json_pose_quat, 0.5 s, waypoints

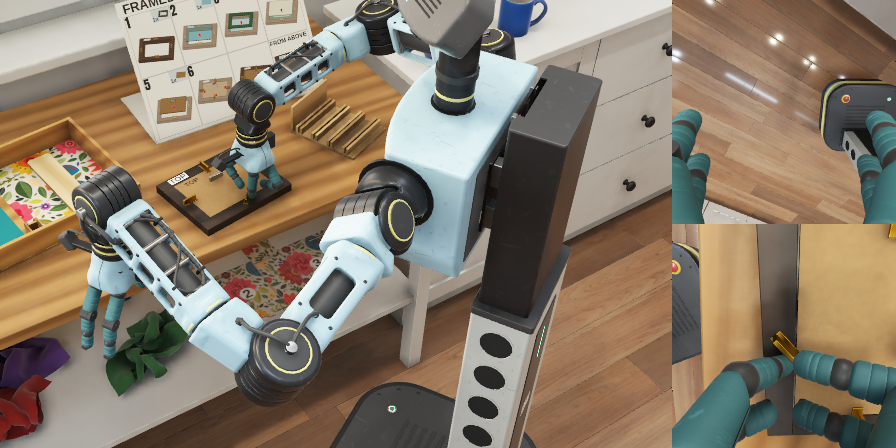R 463 -80 36, 3 -1 -100, 94 -35 3, 0, tips 1 0 133, 19 13 106, -19 13 106, -19 -12 105. L 350 470 269, 0 0 -100, 0 -100 0, 112, tips 19 66 131, 19 -66 131, -19 -66 131, -19 66 131. Base. Camera -332 1241 1371, 31 -67 -68, -89 -45 3
{"right": {"position": [0.463, -0.080, 0.036], "rotation": [0.012, 0.822, 0.570, 0.008], "gripper": 0.000, "thumb": [0.001, 0.000, 0.133], "index": [0.019, 0.013, 0.106], "middle": [-0.019, 0.013, 0.106], "ring": [-0.019, -0.012, 0.105]}, "left": {"position": [0.350, 0.470, 0.269], "rotation": [0.001, 1.000, 0.000, -0.001], "gripper": 0.112, "thumb": [0.019, 0.066, 0.131], "index": [0.019, -0.066, 0.131], "middle": [-0.019, -0.066, 0.131], "ring": [-0.019, 0.066, 0.131]}, "base": [0.000, 0.000, 0.000]}

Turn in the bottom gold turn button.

{"right": {"position": [0.480, -0.080, 0.046], "rotation": [0.012, 0.821, 0.570, 0.009], "thumb": [0.001, 0.001, 0.132], "index": [0.019, 0.013, 0.105], "ring": [-0.019, -0.013, 0.105]}, "base": [0.000, 0.000, 0.001]}
